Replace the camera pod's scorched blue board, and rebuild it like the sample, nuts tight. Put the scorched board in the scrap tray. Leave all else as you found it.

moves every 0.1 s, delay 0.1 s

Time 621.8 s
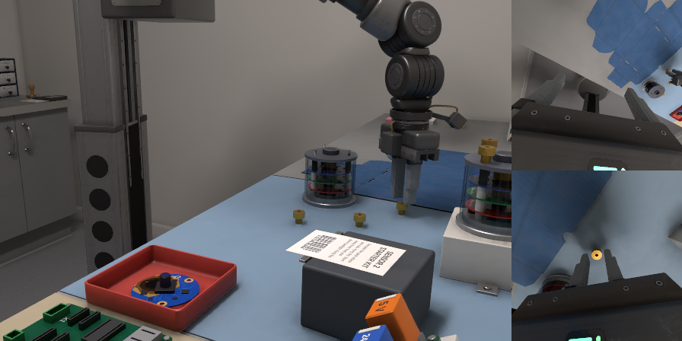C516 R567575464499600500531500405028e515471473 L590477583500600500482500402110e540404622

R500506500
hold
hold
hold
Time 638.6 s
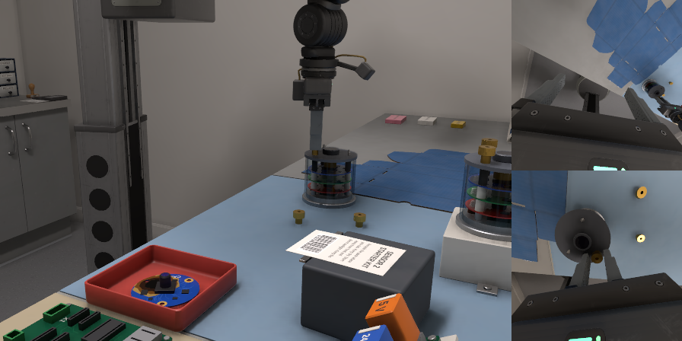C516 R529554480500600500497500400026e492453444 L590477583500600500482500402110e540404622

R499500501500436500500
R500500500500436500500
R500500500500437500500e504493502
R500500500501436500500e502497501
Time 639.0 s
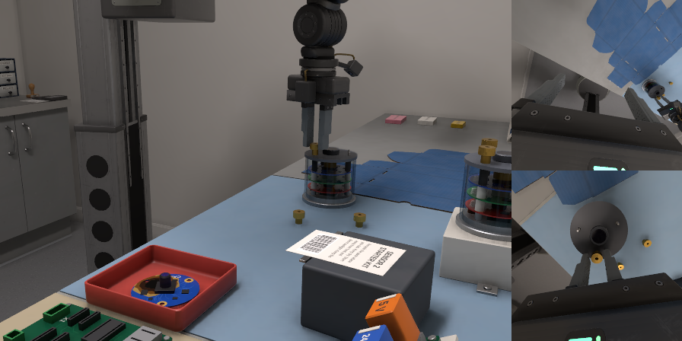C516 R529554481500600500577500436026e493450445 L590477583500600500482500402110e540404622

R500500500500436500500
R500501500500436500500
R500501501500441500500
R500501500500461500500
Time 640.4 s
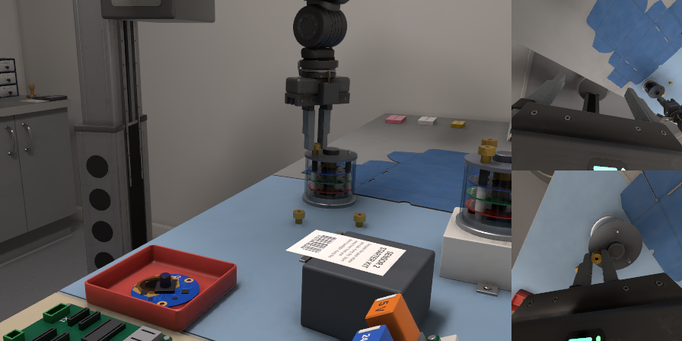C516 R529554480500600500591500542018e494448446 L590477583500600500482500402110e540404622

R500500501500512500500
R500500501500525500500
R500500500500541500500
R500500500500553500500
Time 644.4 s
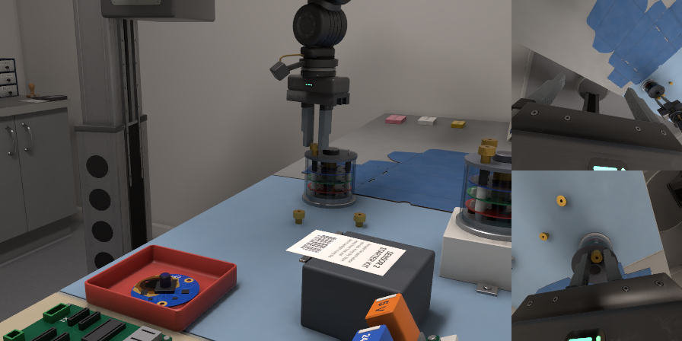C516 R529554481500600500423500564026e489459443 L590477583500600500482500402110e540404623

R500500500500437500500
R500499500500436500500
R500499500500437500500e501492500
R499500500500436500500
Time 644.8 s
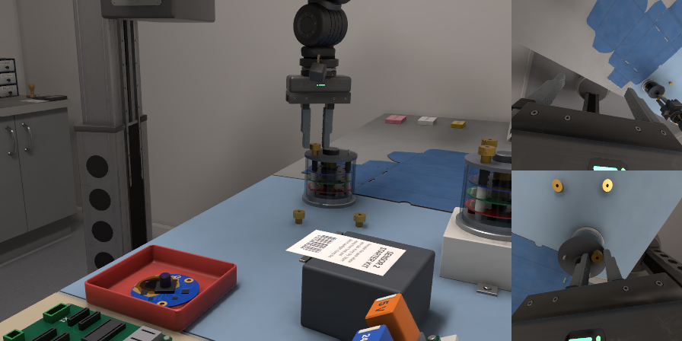C516 R529554481500600500402500480026e490457444 L590477583500600500482500402110e540404622

R499500500500436500500
R500500500500436500500e504493502
R500499500500436500500
R500500500500436500500
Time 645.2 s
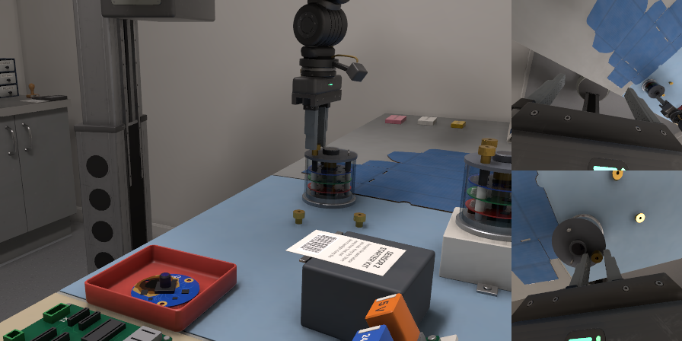C516 R529554480500600500454500411026e491454444 L590477583500600500482500402110e540404623

R500500501501436500500e503492502
R500500500501436500500
R500499500500437499500
R499500500500437499500
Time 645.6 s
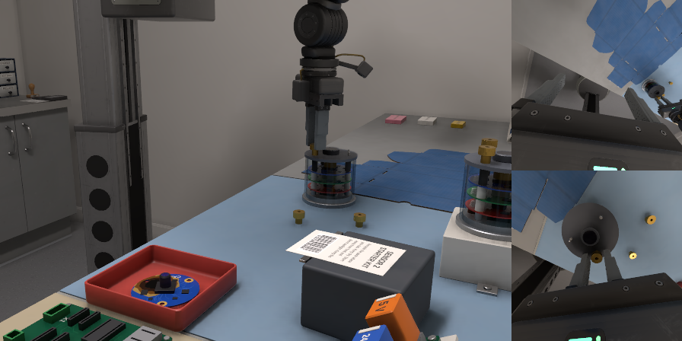C516 R529554480499600500541501409026e492451445 L590477583500600500482500402110e540404623

R500499501500436500500
R500500500500437500500
R500501500500437500500e501500501 Le499500500
R500501500500437500500
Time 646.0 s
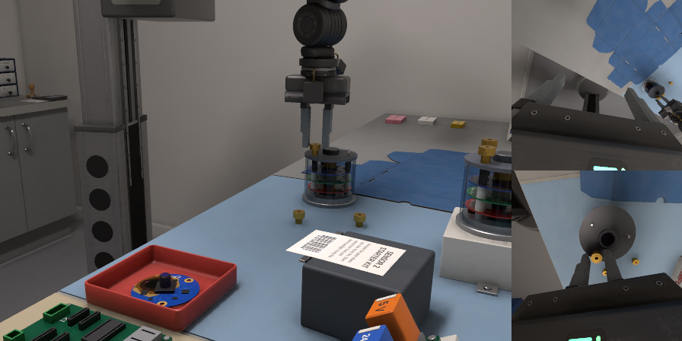C516 R529554481500600500597500475026e493449446 L590477583500600500482500402110e540404623

R500501500500440500500
R500500500500462500500
R499500500500484500500
hold
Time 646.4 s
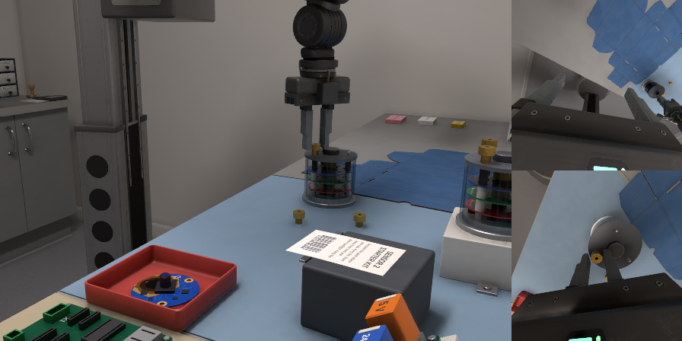C516 R529554480500600500591500542026e494448446 L590477583500600500482500402110e540404622

hold
R500500500500500500488
hold
hold
R500501501
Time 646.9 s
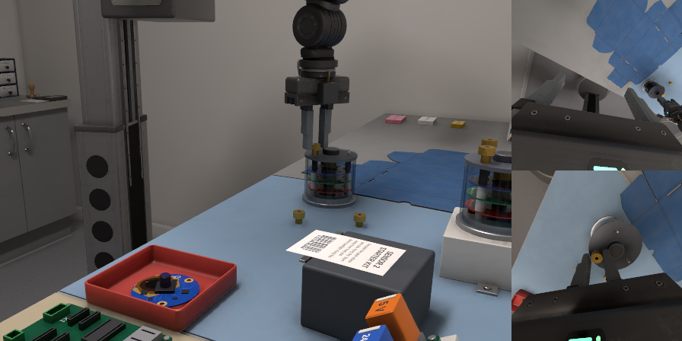C516 R529554480500600500590500543019e494448446 L590477583500600500482500402110e540404622

R500501501500503500500
R500501501500512500495
R500501501500525500500
R500501501500541500500
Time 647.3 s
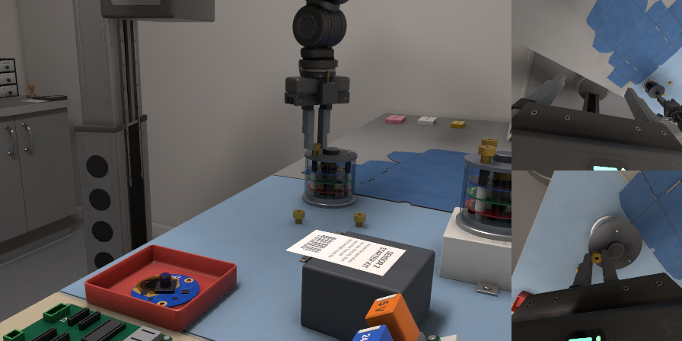C516 R529554480500600500593500537018e493449446 L590477583500600500482500402110e540404622

R500501501500554500500e499504499
R500501501500561500500
R500501501500564500500
R500501500500564500500
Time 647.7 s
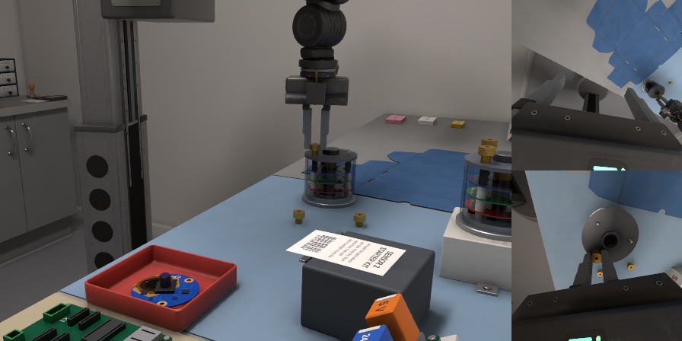C516 R529554481500600500595500470018e493450445 L590477583500600500482500402110e540404622

R500501500500564500500
R500501500500563500500e498506499
R501501500500563500500
R501501500500562500500
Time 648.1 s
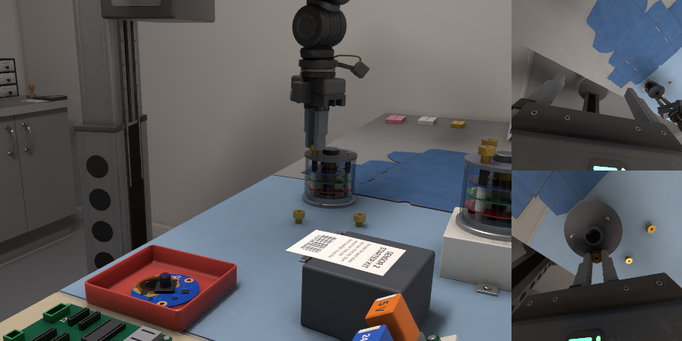C516 R529554481500600500537500407018e491454444 L590477583500600500482500402110e540404622

R501501500500563500500
R501501500500563500500e499506500
R501501500500563500500
R500501500500562500500
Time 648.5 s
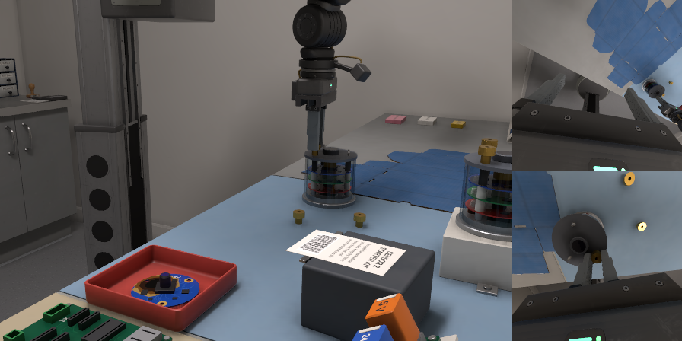C516 R529554481500600500451500413018e490456444 L590477583500600500482500402110e540404622

R500501500500563500500
R500501500500562500500e499505500
R500501500500563500500
R500501500500563500500
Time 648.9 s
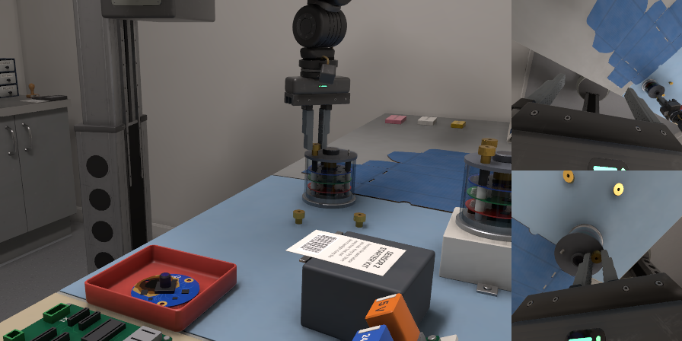C516 R529554481500600500402500482018e489459443 L590477583500600500482500402110e540404622

R500501500500563500500
R500501500500563500500
R500501500500562500500e499504500
R500501500500562500500e502497501
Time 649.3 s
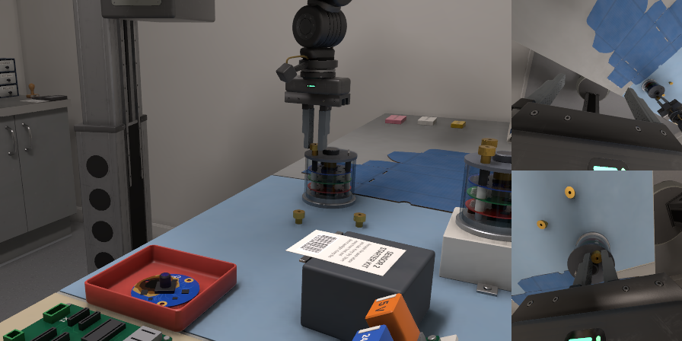C516 R529554481500600500424500564018e488462443 L590477583500600500482500402110e540404622

R500501500500562500500
R500501500500563500500e500500500
R500501500500558500500
R500501500500538500500
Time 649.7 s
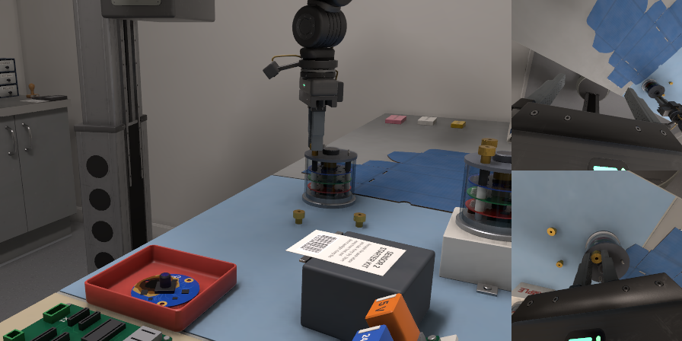C516 R529554481500600500501500600018e488461443 L590477583500600500482500402110e540404622

hold
hold
hold
R500499500500494500510
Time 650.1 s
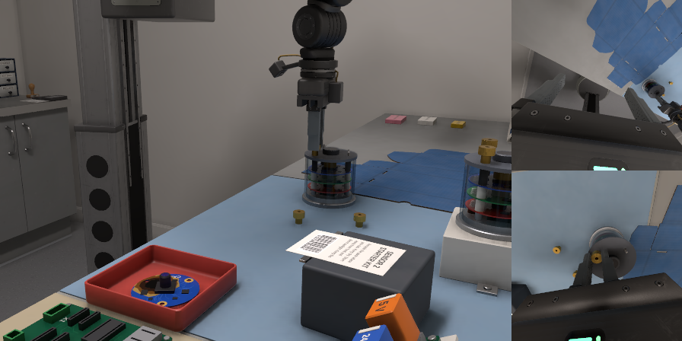C516 R529554481500600500534500594018e488462443 L590477583500600500482500402110e540404622

R500498500500485500508
R500497500500468500500
R500498501500452500500e503493501
R499499501500443500500
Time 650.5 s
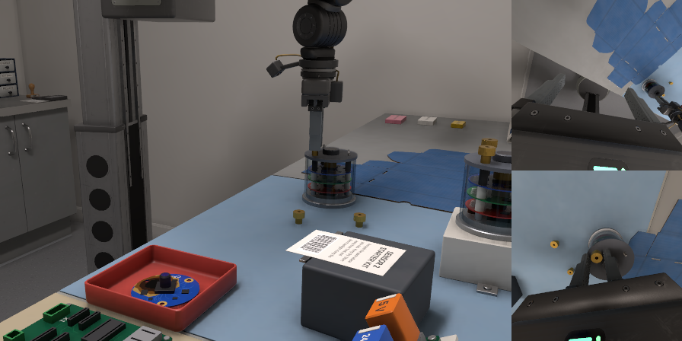C516 R529554480500600500513500599026e488462443 L590477582500600500482500402110e540404622

R500499501500440500500
R500500500500441500500
R501500500500441500500e503493501
R500500499500441500500
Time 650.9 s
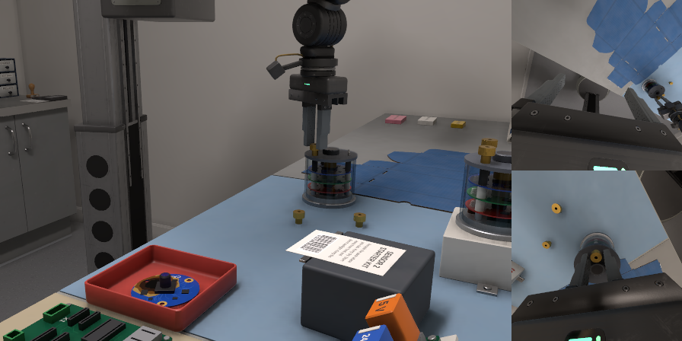C516 R529554481500600500436500577026e489459443 L590477583500600500482500402110e540404622

R500499500500441500500
R499500500500441500500
R500500501500440500500e504493502
R500500500500440500500
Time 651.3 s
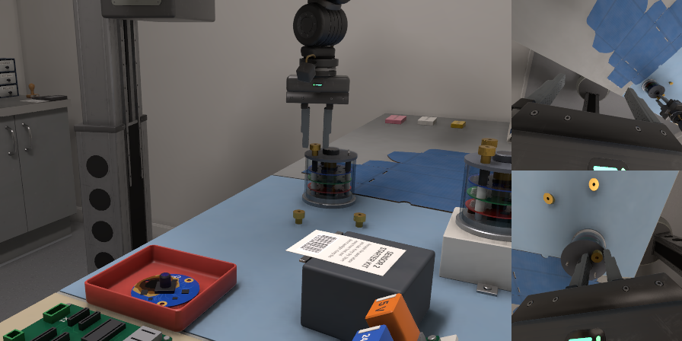C516 R529554481500600500400500504026e490457443 L590477583500600500482500402110e540404622

R500499500500441500500
R500500500500441500500
R500500501500440499500e502492501
R500500500500441500500
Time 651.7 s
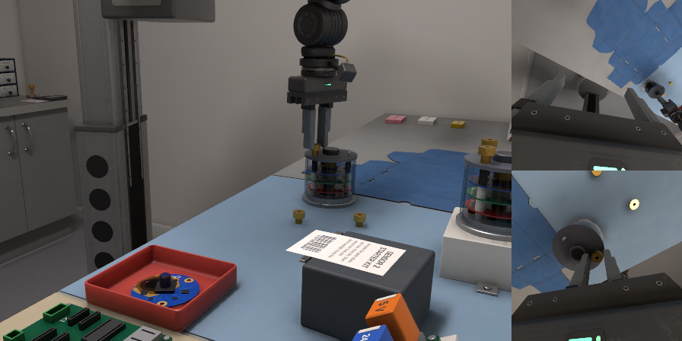C516 R529554481500600500430500428026e491455444 L590477583500600500482500402110e540404622

R500499500500441500500
R500500500500441500500
R500500500500440500500e502491501
R500500500500440500500
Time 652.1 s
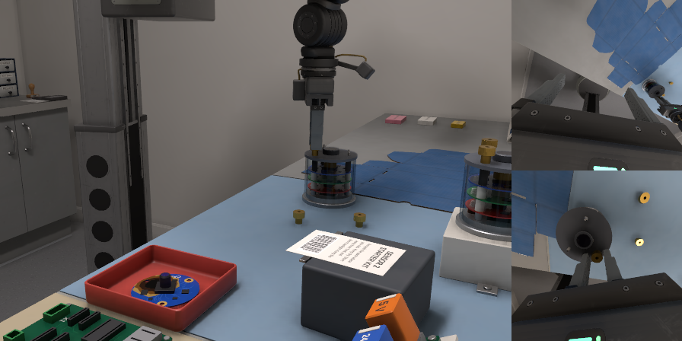C516 R529554481500600500506500400026e492452445 L590477583500600500482500402110e540404623

R499500500500441500500
R500501501501441500500
R500501501500445500500e500501500 Le501500500
R500501500500464500500
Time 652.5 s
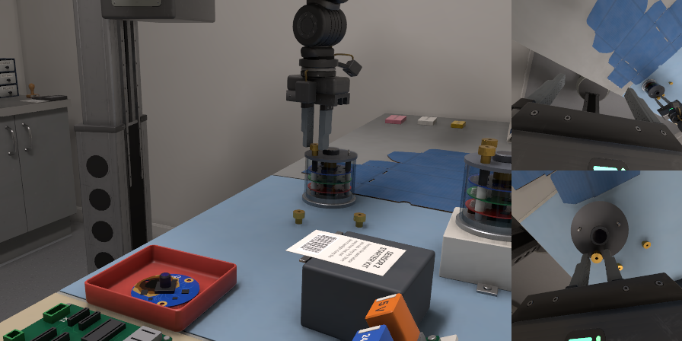C516 R529554481500600500578500438026e493449445 L590477583500600500482500402110e540404622

R500500500500485500500
hold
hold
R499500500500500500483
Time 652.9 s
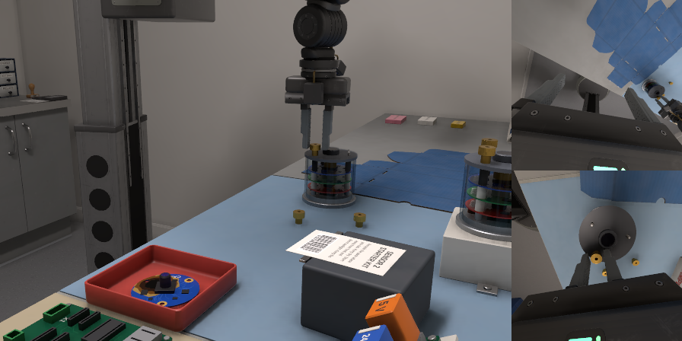C516 R529554481500600500594500466026e493450445 L590477583500600500482500402110e540404622

hold
hold
hold
hold
hold
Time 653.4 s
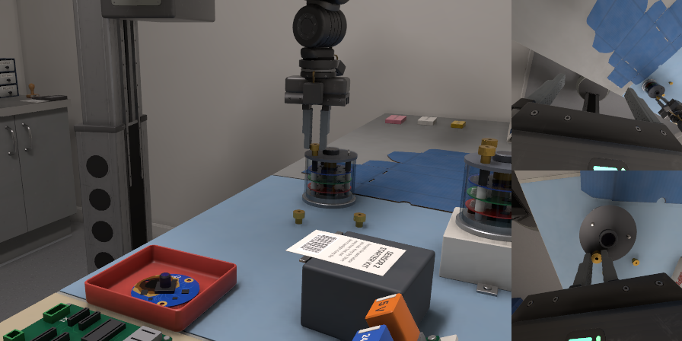C516 R529554481500600500594500466018e493450445 L590477583500600500482500402110e540404622

R500500500500502500500
R500500500500512500500
R500500500500524500500
R500500500500539500500
R500500500500549500500
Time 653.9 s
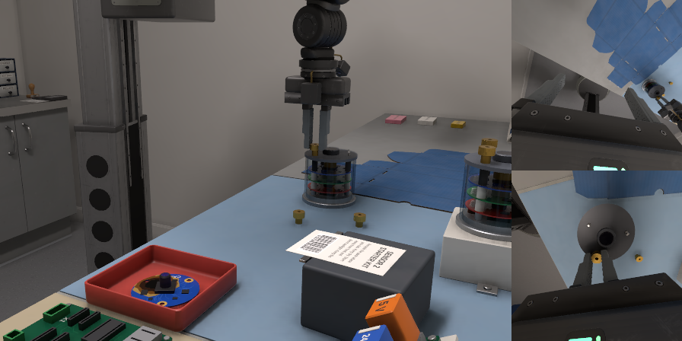C516 R529554481500600500587500451018e493451445 L590477583500600500482500402110e540404622

R500502500500554500500
R500503500500556500500
R500505500500556500500
R500507500500556500500e500509501
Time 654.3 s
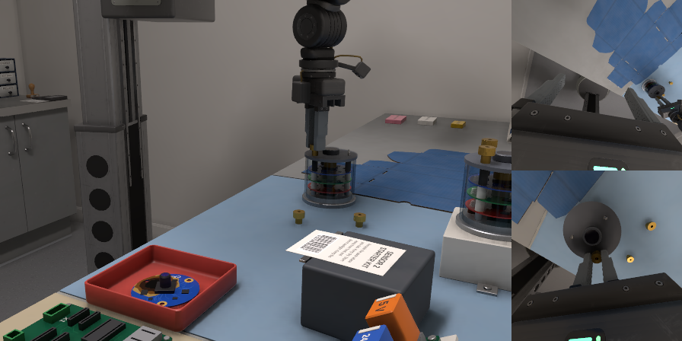C516 R529554481500600500533500405018e491454444 L590476583500600500482500402110e540404622

R500508501500556500500e499508500
R500510501500556500500e500510501
R500510501500555500500e499510500
R500510501501555501500
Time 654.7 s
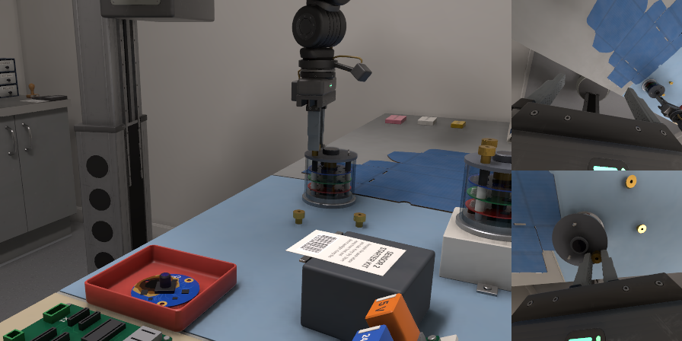C516 R529554480501600500455500411018e490456444 L589476583500600500482500402110e540404622

R500510501501556501500
R500510501501556500500
R500510501501556500500
R500510501501555500500
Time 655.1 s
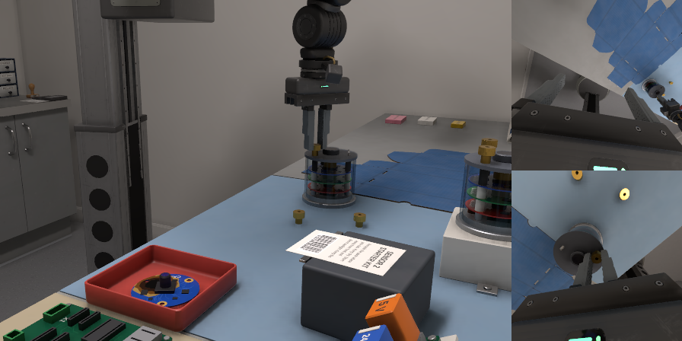C516 R529554480500600500405500468018e489459443 L589476583500600500482500402110e540405622

R500510501501552501500e499509501
R500510501501546501500e501506502
R500510501501539500500
R501510501500531500500
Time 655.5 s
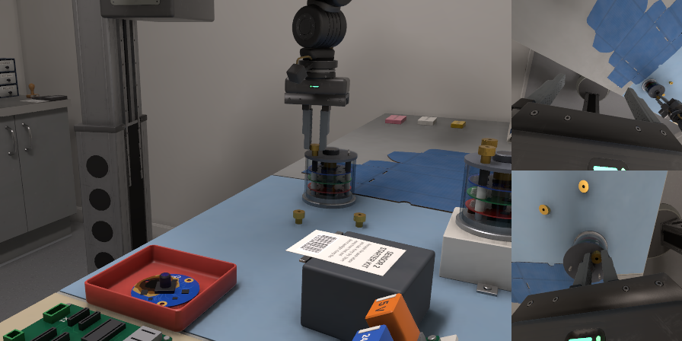C516 R529554480500600500408500539018e489461443 L589476583500600500482500402110e540404622

R501510501500518501500
R501510501501508501500
R501510501501502500500
hold
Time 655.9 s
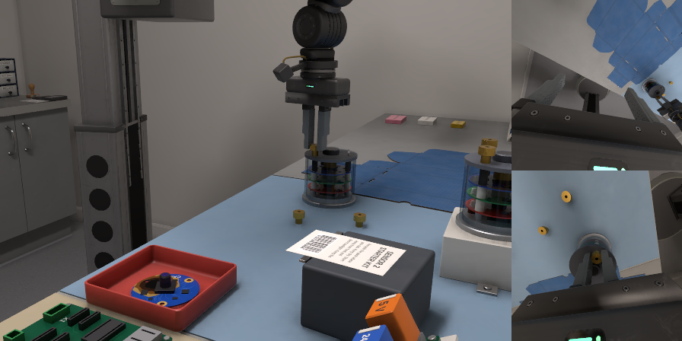C516 R529554480500600499423500564018e489462443 L589476583500600500482500402110e540404622

hold
R501510501501504500500
R501510501501508500500
R500509501501510500500
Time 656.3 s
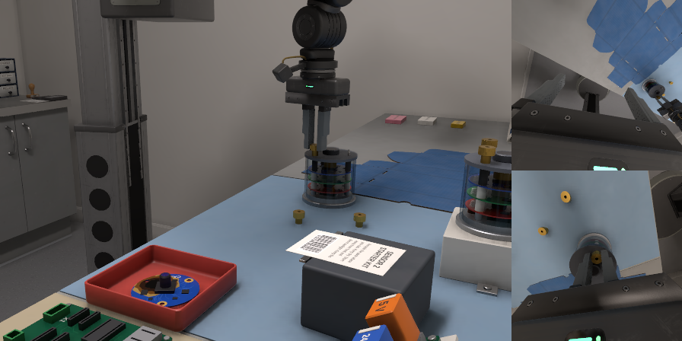C516 R529554481500600500424500565018e488462443 L589476583500600500482500402110e540404622

R500509501500509500500
R500509501500506501500
hold
hold
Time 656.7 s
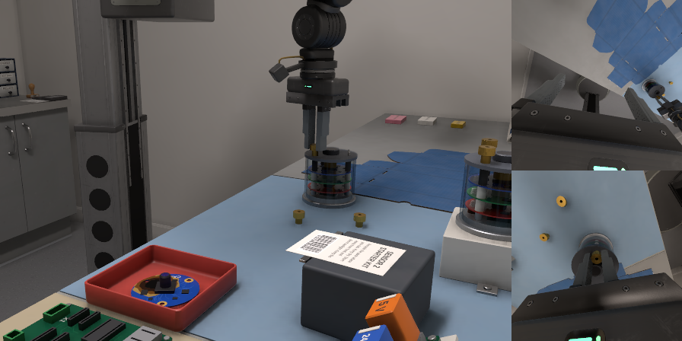C516 R529554481500600499432501573018e488462443 L589476583500600500482500402110e540404622

R501504501501501500510
R500500500
R500499500
R500498501
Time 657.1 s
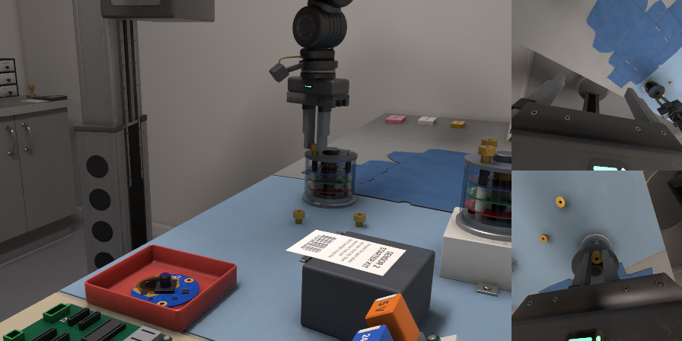C516 R529555481500600500433500574028e488462443 L590477583500600500482500402110e540404622

R500493501e501490499
R499488501500499500500e502484499
R499488497500495500500e500485498
R498492492500487500500e494491495
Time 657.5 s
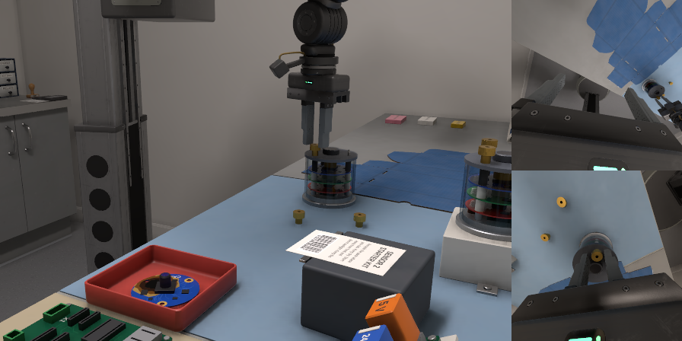C516 R529552481500600500433500574028e488459443 L590476583500600500482500402110e540404622

R493496480500474500500e485494490
R489498468500461500500e478492486
R486500461500453500500
R486501459500449500500
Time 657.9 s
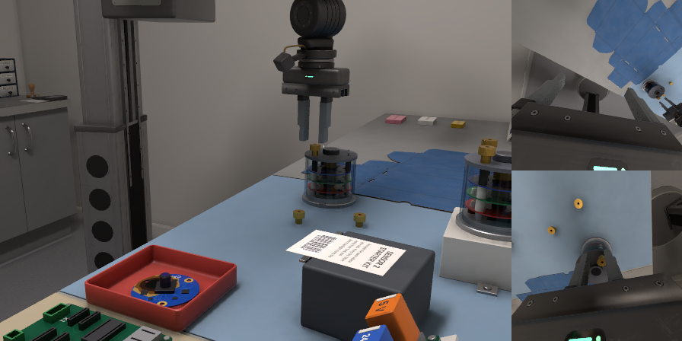C516 R526550473500600500412500547028e483455439 L590477583500600500482500402110e540404622

R487507463500446500500
R490514469500446500500
R492523477500446500500
R494528484500447500500
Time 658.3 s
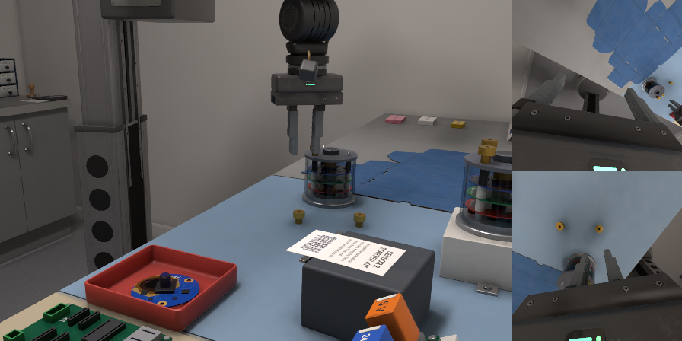C516 R521552458500600500403500476028e473454434 L590476582500600500482500402110e540404622

R496533490500449499500
R498534495500452499500
R499528498500464499500
R500519499499476500500
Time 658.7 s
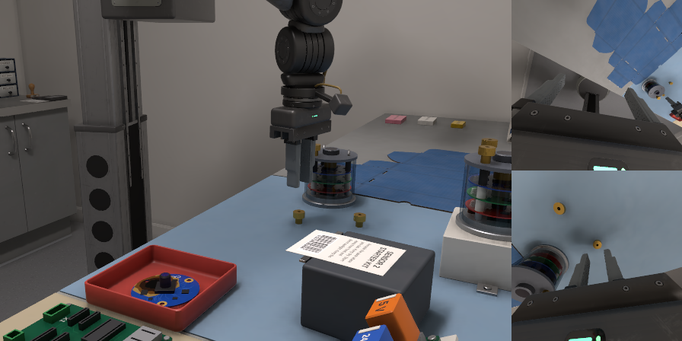C516 R519565453500600501443500418028e473460435 L590477583500600500482500402110e540404622

R500509500499489500500
R501503501500496499500
hold
R499499500500500500500
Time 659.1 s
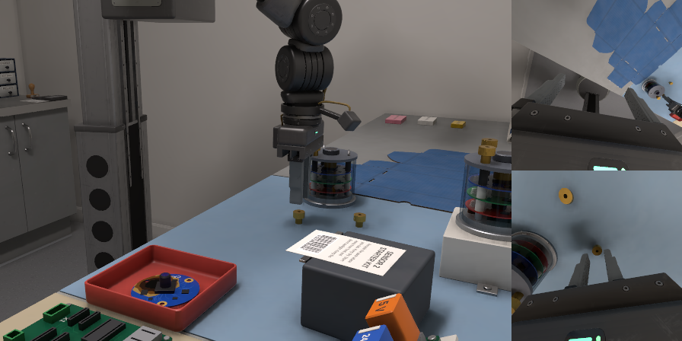C516 R519570453500600500462500407028e475462436 L590477583500600500482500402110e540404622

hold
hold
R500504500e504500502
R500508500
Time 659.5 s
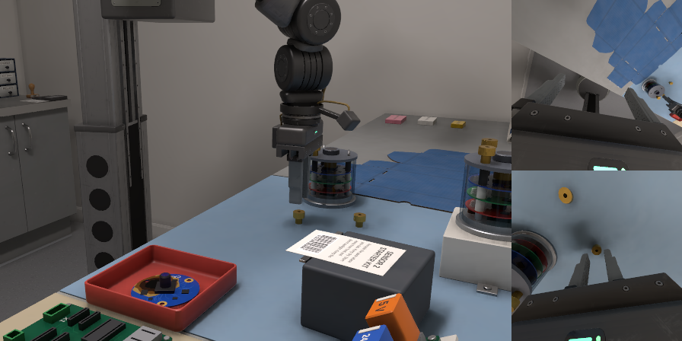C516 R519570453500600500462500407028e475462436 L590477583500600500482500402110e540405622

R500514500
R500517500
R501515500
R500511500
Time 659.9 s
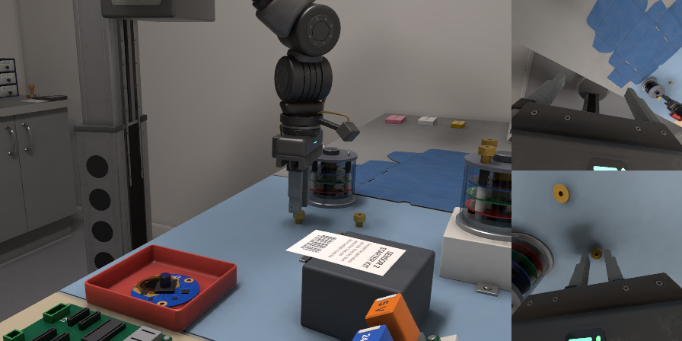C516 R519575453500600500462500407028e477464437 L590477583500600500482500402110e540404622

R500505500
hold
hold
hold
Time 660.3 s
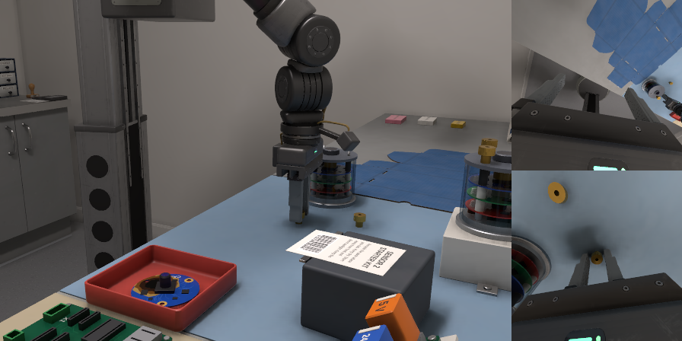C516 R519578453500600500462500407028e478466438 L590477583500600500482500402110e540404622

R500500500500500500486
hold
hold
hold
R499499500
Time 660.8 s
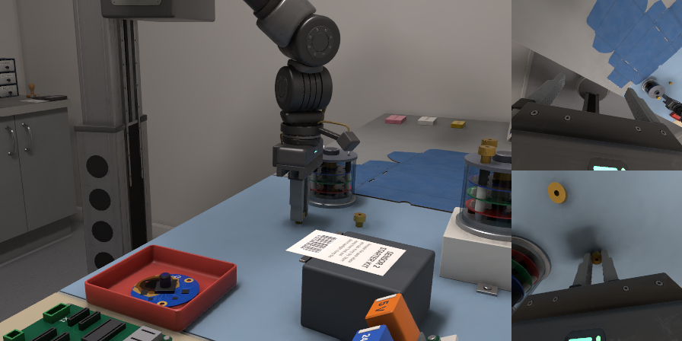C516 R519578453500600500462500407018e478466438 L590477583500600500482500402110e540404622

R500492500500496500495
R500483501500489500500
R502468502500474500500
R503455503500459500500
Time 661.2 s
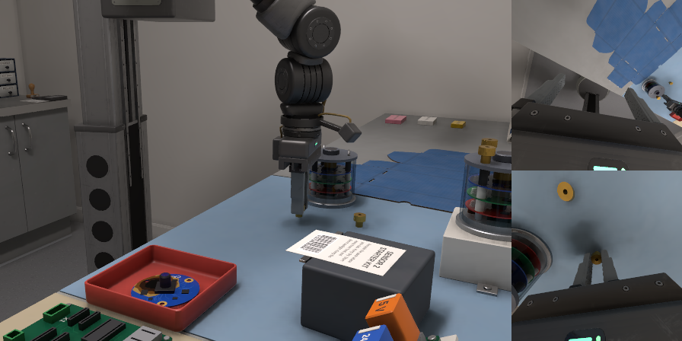C516 R519574453500600500472500404018e477464437 L590477582500600500482500402110e540404622

R506449507500449500500e497466495
R508451511500444500500e505466499
R515459517500443501500e514471505
R521468523500443501500
